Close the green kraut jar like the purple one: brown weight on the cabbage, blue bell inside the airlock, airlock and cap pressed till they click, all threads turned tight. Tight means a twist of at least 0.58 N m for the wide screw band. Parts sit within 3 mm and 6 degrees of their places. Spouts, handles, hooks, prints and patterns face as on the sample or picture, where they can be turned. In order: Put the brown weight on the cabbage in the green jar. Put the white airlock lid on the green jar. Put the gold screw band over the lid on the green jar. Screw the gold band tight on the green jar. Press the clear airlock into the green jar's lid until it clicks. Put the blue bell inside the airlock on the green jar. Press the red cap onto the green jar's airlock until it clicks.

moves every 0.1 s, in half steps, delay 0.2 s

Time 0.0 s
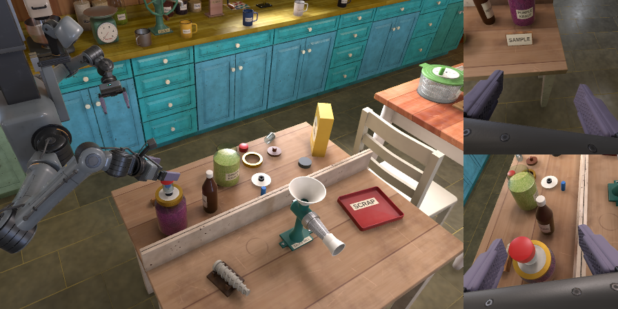C541 R457709468551563558575501433094e364699392 L378727586533561428406512467094e292714666

hold
B501500497
B503501490
B506502479
B509502468
B513502459
B515503450
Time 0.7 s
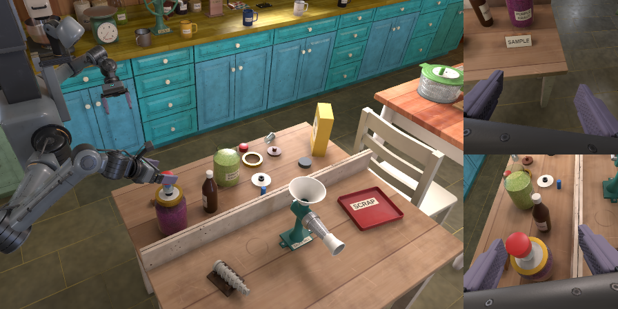C541 R456709464554563556572501430094e361699392 L382727585530561427405512471094e298714668

B517504442
B519504436
B521504430
B523504426
B523504423
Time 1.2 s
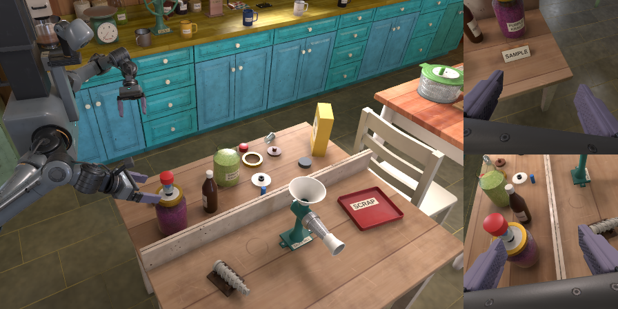C541 R447709442565563543555501416094e340699392 L400727576513561422401512492094e334714675

B523504422
B524504422
B523504423
B522504426
B521503430
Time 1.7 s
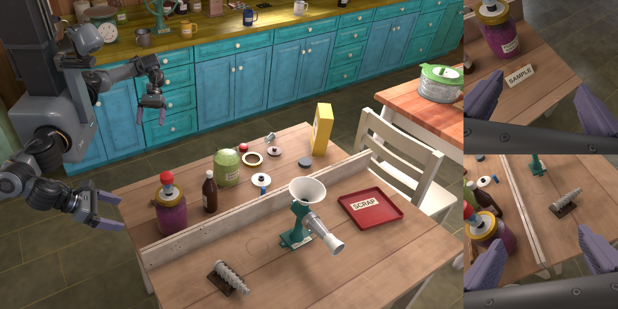C541 R427709415575563522528501404094e311699399 L422727557490561422403512522094e387714672

B519503436
B517503443
B515503451
B512503459
B509502469
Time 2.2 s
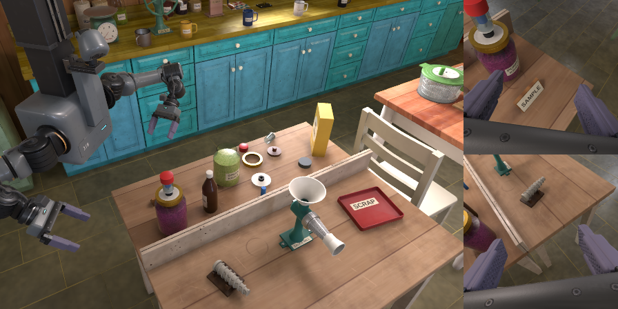C541 R406709398578563503504501400094e288699412 L436727537471561427412512545094e431714656

B506501479
B503501490
hold
hold
hold
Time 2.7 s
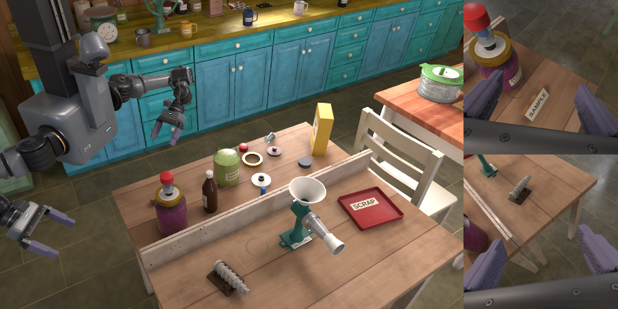C541 R397709394578563497495501400094e280699419 L439727529465561429416512553094e448714646

hold
L524506515504494502460
L549512536507486502460
L571518552511480504460
L584522559512476506500
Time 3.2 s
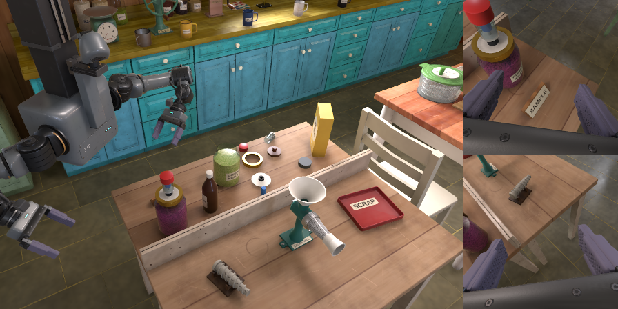C541 R397709394578563497495501400094e280699419 L443728532466562429414510550094e447714647

L592524563514474505500
L592524563514474505465
L592524563515472506500
L592526563515472506500e490478510
L592528563514470505500e493476510
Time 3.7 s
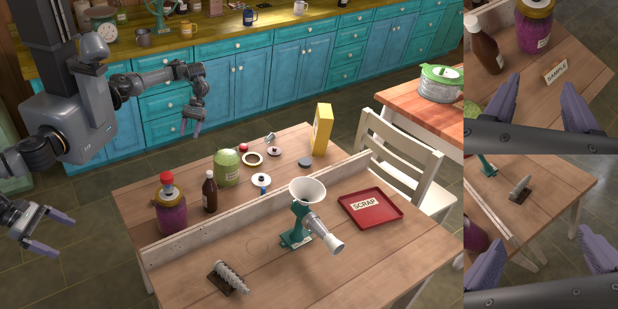C541 R397709394578563497495501400094e280699419 L466734549479569431404500529054e440710655

L594528562514468505500e496478505
L593530560515466506500e500484497
L594530559514466505500e506484495
L592532559514464505500e507488492
L590532557514462505500e512492489
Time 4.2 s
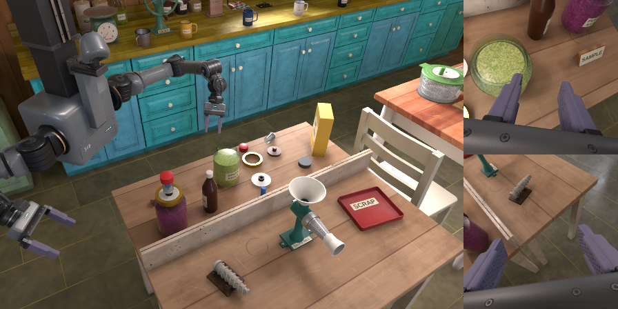C541 R397709394578563497495501400094e280699419 L492742566494577436400492499048e439705657

L586534551511464504500e513494488
L583534548510464503500e513494488
L579534546511462504500
L577532542510462503500
L574534539510462503500
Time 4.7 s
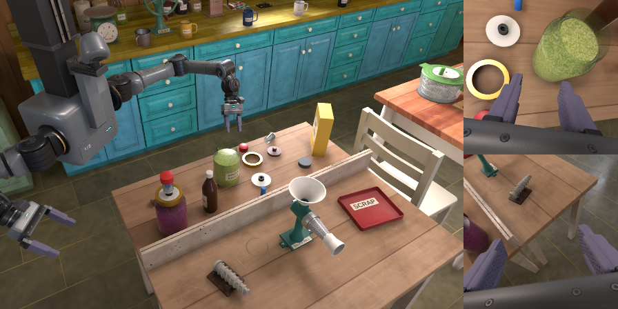C541 R397709394578563497495501400094e280699419 L515751582511583445407489465048e442703654

L569534536508462501500
L565534534508462501500
L561536532508460501500
L559536526507460500500
L558536524507462500500
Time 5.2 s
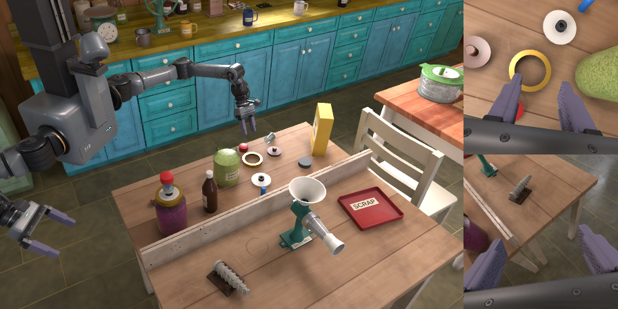C541 R397709394578563497495501400094e280699419 L534761593525588459426490433048e448704648

L554534522504462499500
L550534520504462499500
L546536518506462498500
L545536514505462496500
L542536513505462496500
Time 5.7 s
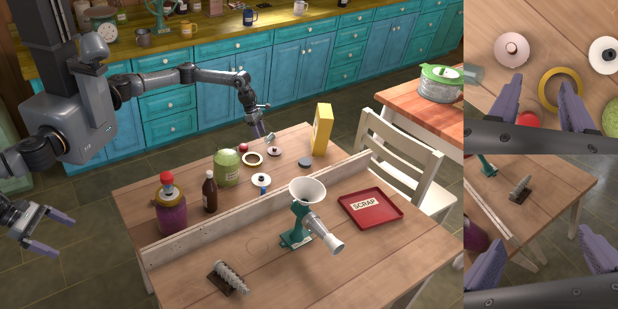C541 R397709394578563497495501400094e280699419 L549770600537590475455494411048e453707641

L540536513505462496500
L534534509503464498500
L529532506503466498500
L524526505502472496500
L517522502502478496500
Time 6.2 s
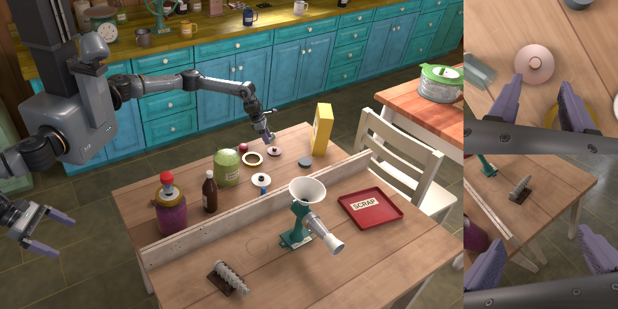C541 R397709394578563497495501400094e280699419 L560780604545589494489498401048e459711632

L510512503502488499500
hold
hold
L500500500502500499500
hold
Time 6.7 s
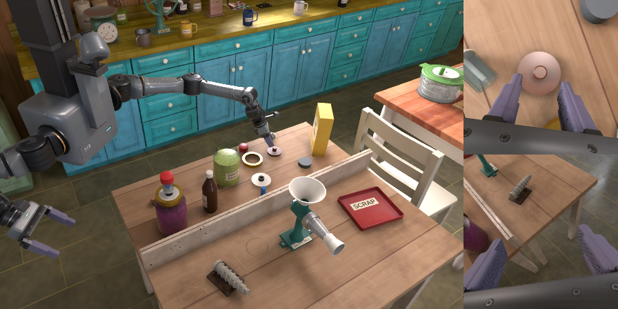C541 R397709394578563497495501400094e280699419 L563784604547589501502500400048e461713626

hold
L510516500
L518534501
L523542500
L524542499500500500460
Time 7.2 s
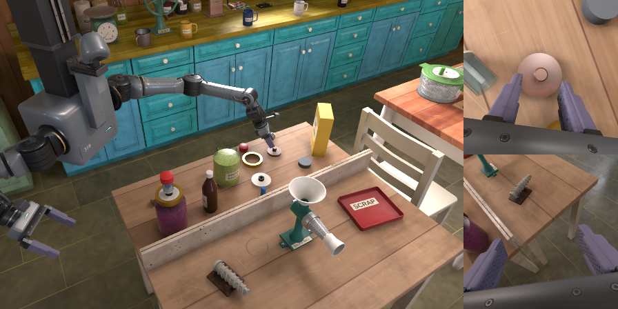C541 R397709394578563497495501400094e280699419 L565787605547588501503500400048e461714625

L517532500500500500460
L510520500500500500460
L505510504500500500460
L503504500500500500470
hold
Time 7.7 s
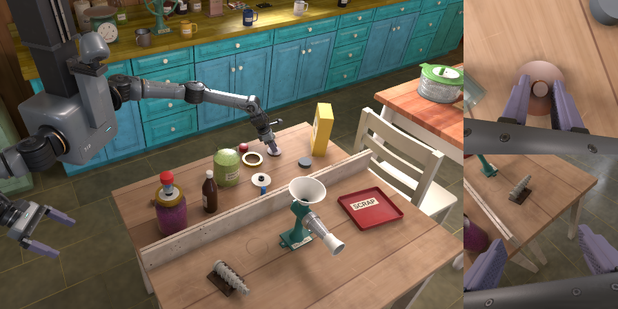C541 R397709394578563497495501400094e280699419 L569795605547589501503500400023e465717614

hold
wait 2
L496476498
L491450494
L476428485499502498500
L460420473500504500500
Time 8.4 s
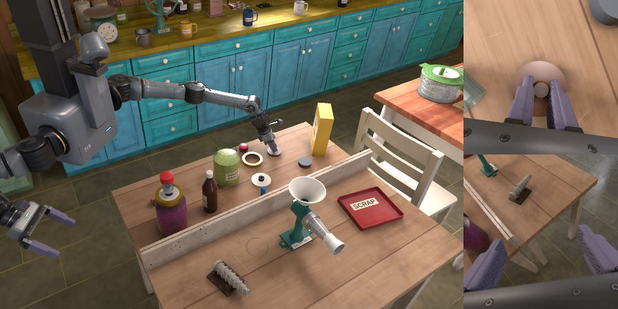C541 R397709394578563497495501400094e280699419 L569794604546589501503500400021e465717614

L448418467500506500500
L441422462500506500500
L437424460498506501500
L437426460500508503500
L437428460501508502500
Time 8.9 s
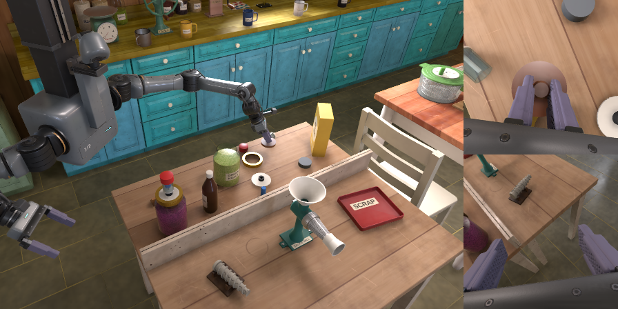C541 R397709394578563497495501400094e280699419 L558773597547588500499500400021e459710631

L436428455500508500500e492462519
L434432455498508501500e490448517
L432434456500508503500e491442512
L430436453500510500500e490440510
L426442451500512500500e487442510
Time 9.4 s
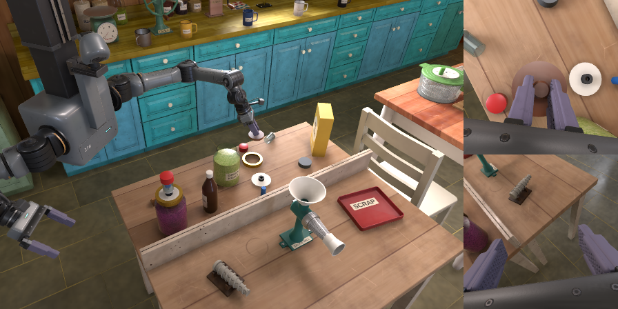C541 R397709394578563497495501400094e280699419 L540753585547588496492500400021e456701638

L422450449500512503500e488444507
L420462447500514503500e487442502
L419482446500516500500e485450504
L422504449500518500500e487460502
L440520460500516503500e491472502
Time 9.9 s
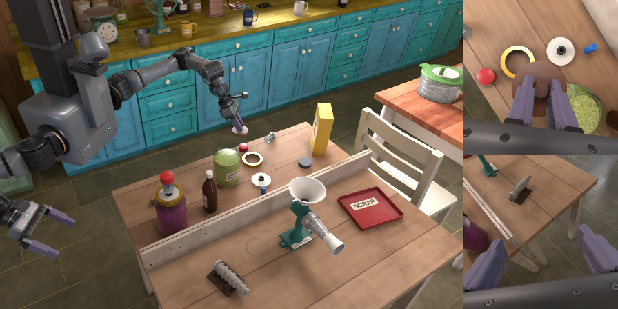C541 R397709394578563497495501400094e280699419 L519739572546588491481500402021e452685640

L464524475498510501500e494482499
L483516488498506501500e496492501
hold
L500500500500500500500
hold
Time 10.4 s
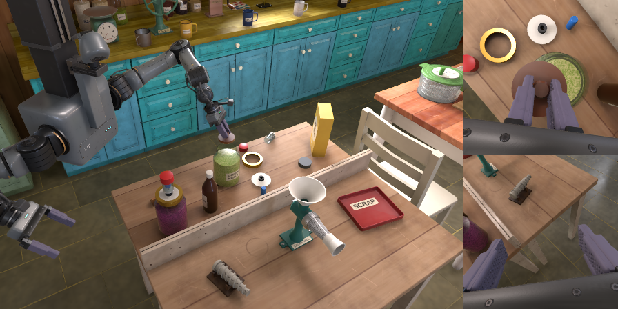C541 R397709394578563497495501400094e280699419 L506743563545588486470500405021e450679641

L502502496
L504506475e510482477
L505512454e520476457
L506526451e524488455
L504546462e522504463
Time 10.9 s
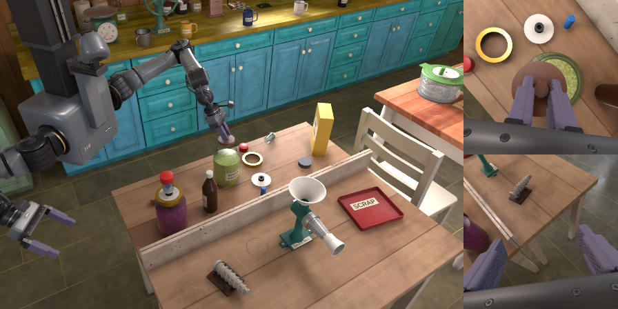C541 R397709394578563497495501400094e280699419 L506744559545588486470500405021e451677639

L503556480
L501556494
L498544501
L498530501500500500510
L500516500500500500507
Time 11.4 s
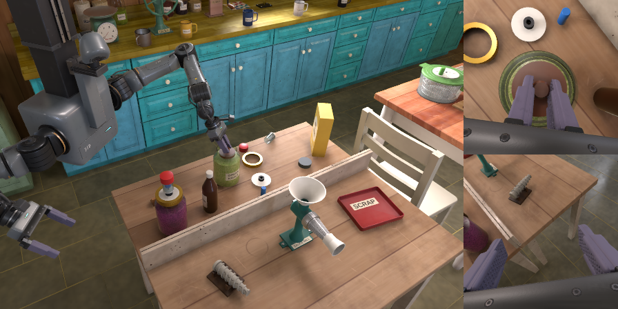C541 R397709394578563497495501400094e280699419 L507757552545588486470500405021e456679631

hold
L500504500
hold
hold
hold
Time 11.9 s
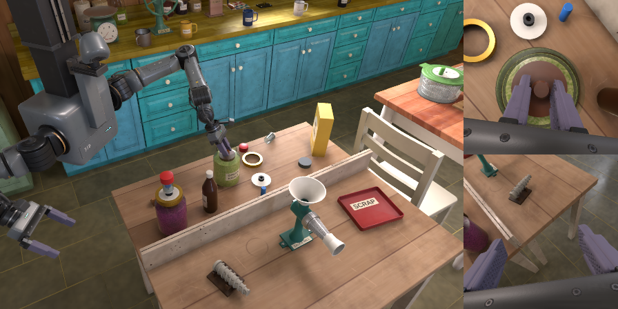C541 R397709394578563497495501400094e280699419 L507760552545588486470500405028e457681631

hold
L494476502
L492450503
L514440499500502500500
L542446496501506502500
L572472489501508502500
L594500485501510502500e518498461
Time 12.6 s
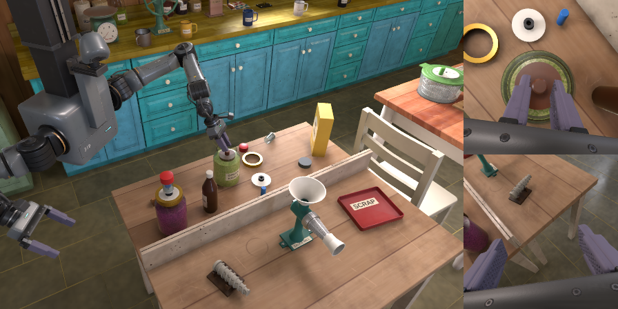C541 R397709394578563497495501400094e280699419 L508752553545588485469500405028e455678632

L601516484501512502500e522504453
L604520485500512500500e525508446
L600528487500512500500e527518442
L596534488502516499500
L590550493503518500500
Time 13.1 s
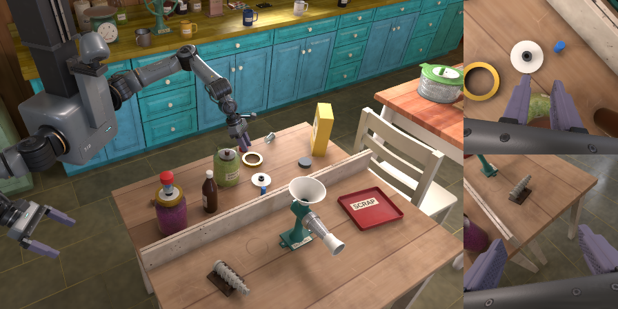C541 R397709394578563497495501400094e280699419 L532751549541589482460500408028e460677621

L578564497501520502527
L551580504500524500500
L518594514500526500500
L487596522501522502500
L465586524500518500500
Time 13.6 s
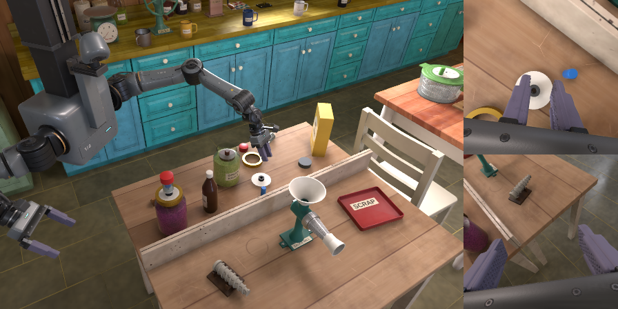C541 R397709394578563497495501400094e280699419 L554765548536590476444500417028e467687605

L462564519500514500500
L469544516500510500500
L485520506
hold
hold
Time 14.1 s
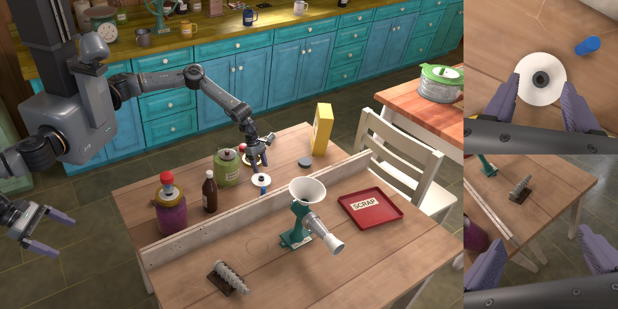C541 R397709394578563497495501400094e280699419 L547785553531591471431500427055e466696613

hold
L505518494
L510534487
L512542486
L513540488500500500460
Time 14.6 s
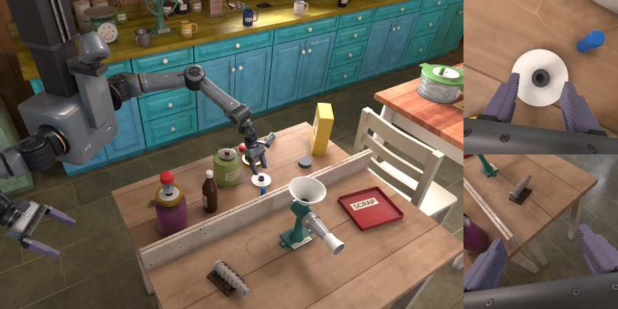C541 R397709394578563497495501400094e280699419 L547789553531591471431500428055e467697613

L510532490500500500460
L507522492500500500460
L505512496
hold
L501498502500500500460
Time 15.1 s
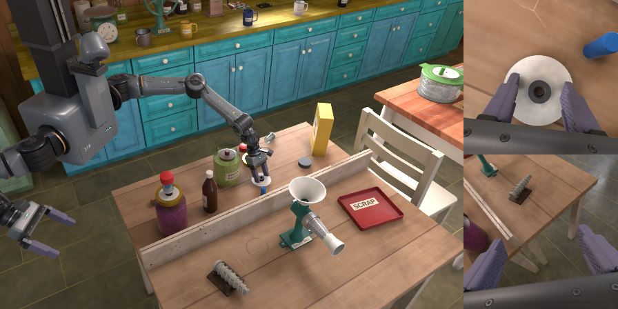C541 R397709394578563497495501400094e280699419 L549797550530591471431500428053e468704605

L500500500500500500469
L500500500
hold
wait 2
L500474500
L497446500500498500500
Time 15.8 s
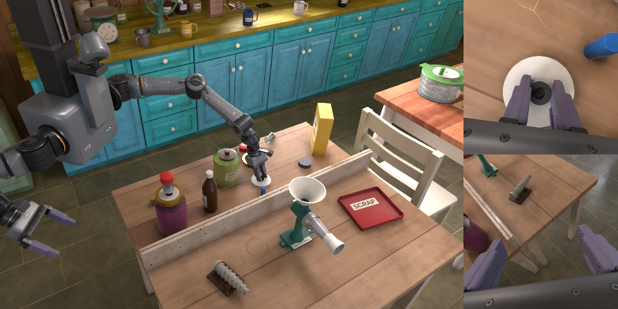C541 R397709394578563497495501400094e280699419 L550797550531591471431500428027e468704605

L494420502e495446524
L488404501501496502500
L484398502501494502500
L482398503
L482398503500494500500
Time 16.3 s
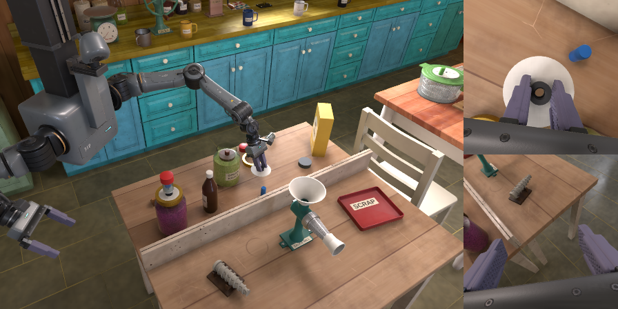C541 R397709394578563497495501400094e280699419 L548778550531591472433500426027e467694610

L481398502501494502500
L480398503501494502500
L480398503500494500500
L477400502500492500500e480448510
L474400502500492503500e480446503
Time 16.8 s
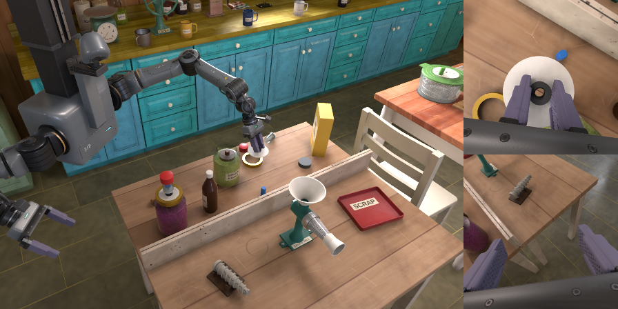C541 R397709394578563497495501400094e280699419 L542750551533591474437500422027e463680616

L471400504501490502500
L466402505500488500500
L455408506500486500500
L443426508501482502500e466448515
L433472510501478502500e469466528
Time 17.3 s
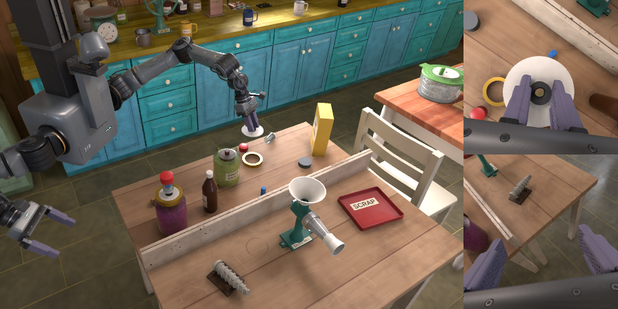C541 R397709394578563497495501400094e280699419 L534722552535591477445500416027e457666618

L428526511500476500500e480496540
L437568510500480500500e488508537
L449586506500484500500e495514526
L461590504500488500500e504526519
L469584506500490500500e512538516
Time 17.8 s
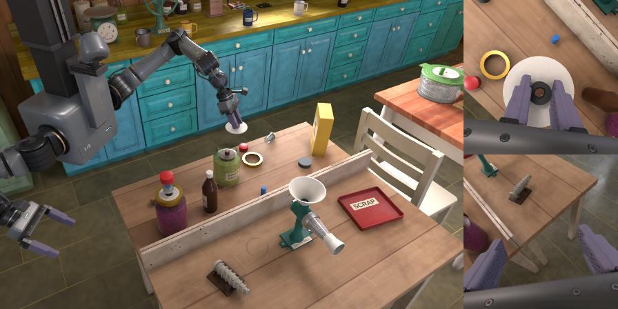C541 R397709394578563497495501400094e280699419 L517725554539591485462500407027e450660626

L478570504498492501500
L484554502
L491528502500498500500
L497508500
hold
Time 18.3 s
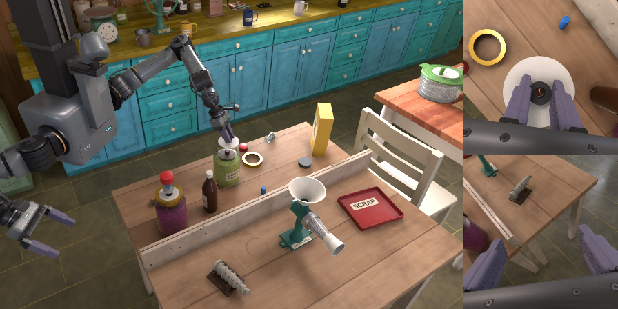C541 R397709394578563497495501400094e280699419 L510744555540591487469500405027e452668630

hold
L494516489
L490532480
L492532483
L498524494500500500519
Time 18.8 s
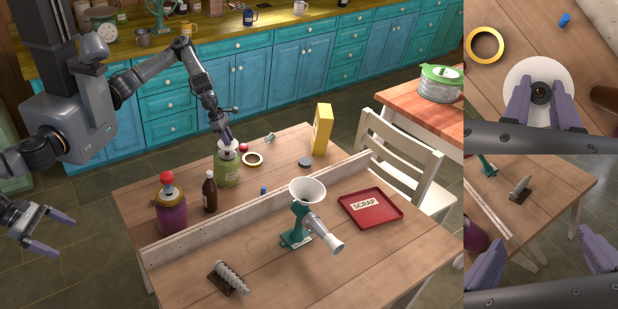C541 R397709394578563497495501400094e280699419 L509747554540591487470500405027e453669630

L500514500
L500508500
hold
hold
hold
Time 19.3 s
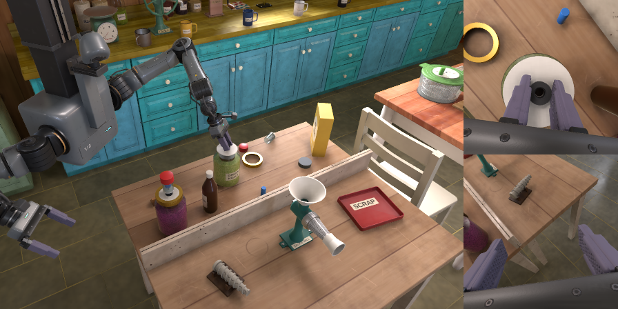C541 R397709394578563497495501400094e280699419 L508752552540591487470500405033e455671628

hold
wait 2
R518488517 L491476504
R539474536500498497500 L486452511500498500500
R560462550 L500446520496486505500
R570454560500496497500 L516460531495476514500
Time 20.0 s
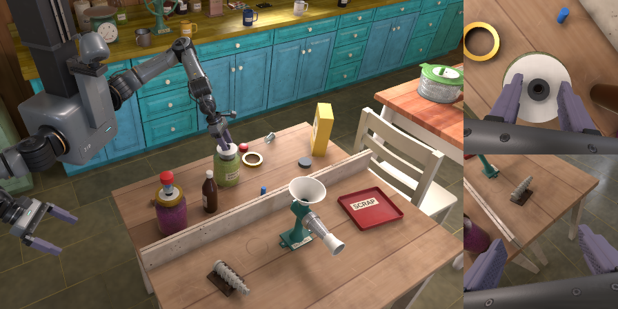C541 R400707397578563497495501400094e281699417 L507748553540591487470500405046e455671628

R575450564501496494500 L530478533494470515500e498490497
R575450564501496494500 L535498534494466515500
R575450566 L538512537496466515500
R572452563500496497500 L536520535496468515500
R556464548501496494500 L529518526496474511500
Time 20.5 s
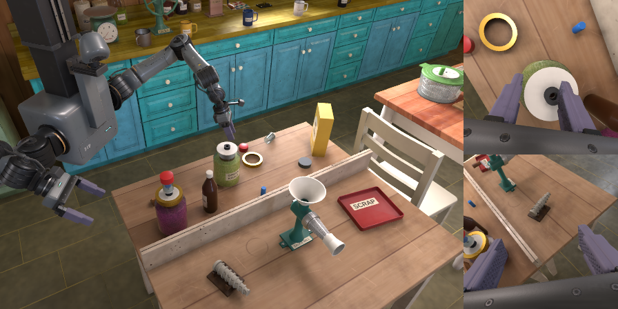C541 R419694414580560500498502400094e301695402 L513742561532594492496493400046e453668629

R538474534e572492483 L519518518498482507500
R529480528e551480492 L512516516499486506500
R529480526e541474494 L514514515499486506500
R533478528499498498500e540472497 L516516515499484506500
R550468543500496497500e560460500 L525530524497478510500
